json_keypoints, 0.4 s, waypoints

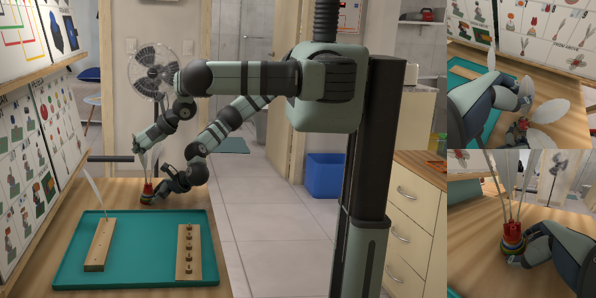R 529 -110 812, 71 11 -70, 14 -99 -1, 28, tips 13 12 104, 13 68 105, 5 38 53, -8 36 46. L 565 -83 987, 40 -64 -66, -65 -70 29, 0, tips 13 -33 104, 20 -42 105, 5 -43 105, -8 -36 47. Base. Camera 325 1257 1364, -1 -96 -27, -100 0 4
{"right": {"points": [444.6, -122.9, 895.9, 525.9, -86.3, 812.0, 532.7, -133.8, 811.6], "thumb": [13.2, 12.3, 104.4], "index": [12.7, 68.0, 105.4], "middle": [5.4, 37.6, 52.7], "ring": [-8.3, 35.9, 46.4]}, "left": {"points": [517.4, -6.4, 1066.2, 558.5, -90.0, 989.9, 571.4, -75.9, 984.1], "thumb": [13.0, -32.9, 104.0], "index": [19.5, -42.1, 105.2], "middle": [5.4, -42.6, 104.7], "ring": [-8.3, -36.5, 46.9]}, "base": [0.0, 0.0, 0.000]}

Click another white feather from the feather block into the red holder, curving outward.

{"right": {"points": [444.4, -122.0, 893.2, 526.1, -92.1, 808.9, 531.0, -125.1, 808.5], "thumb": [12.1, 23.9, 102.7], "index": [13.9, 56.5, 104.6], "middle": [5.4, 37.7, 52.6]}, "left": {"points": [517.1, -6.1, 1062.4, 558.1, -89.8, 986.2, 571.0, -75.8, 980.3], "thumb": [13.9, -42.9, 100.6], "index": [17.9, -37.0, 103.1], "middle": [4.7, -38.3, 102.5], "ring": [-8.2, -36.6, 47.0]}}
